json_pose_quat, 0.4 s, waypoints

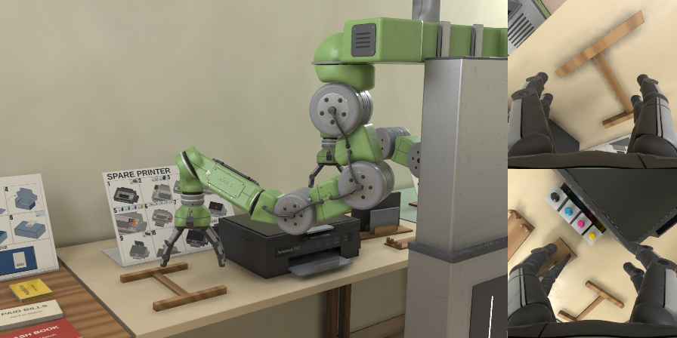R 595 -236 169, -10 8 -99, 68 73 -1, 102, tips 18 -60 146, 18 59 147, -18 59 147, -18 -59 147. L 423 384 92, 0 0 -100, 56 83 0, 126, tips 19 74 147, 18 -74 146, -18 -74 147, -18 74 147. Base. Camera -786 1013 567, 82 -55 -17, -56 -83 0
{"right": {"position": [0.595, -0.236, 0.169], "rotation": [0.063, -0.367, -0.928, -0.020], "gripper": 0.102, "thumb": [0.018, -0.060, 0.146], "index": [0.018, 0.059, 0.147], "middle": [-0.018, 0.059, 0.147], "ring": [-0.018, -0.059, 0.147]}, "left": {"position": [0.423, 0.384, 0.092], "rotation": [0.001, -0.294, -0.956, 0.000], "gripper": 0.126, "thumb": [0.019, 0.074, 0.147], "index": [0.018, -0.074, 0.146], "middle": [-0.018, -0.074, 0.147], "ring": [-0.018, 0.074, 0.147]}, "base": [0.000, 0.000, 0.000]}

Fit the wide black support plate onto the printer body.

{"right": {"position": [0.585, -0.300, 0.169], "rotation": [0.044, -0.503, -0.863, -0.006], "gripper": 0.075, "thumb": [0.018, -0.049, 0.146], "index": [0.018, 0.039, 0.147], "middle": [-0.018, 0.041, 0.147], "ring": [-0.018, -0.040, 0.147]}, "left": {"position": [0.423, 0.383, 0.092]}}
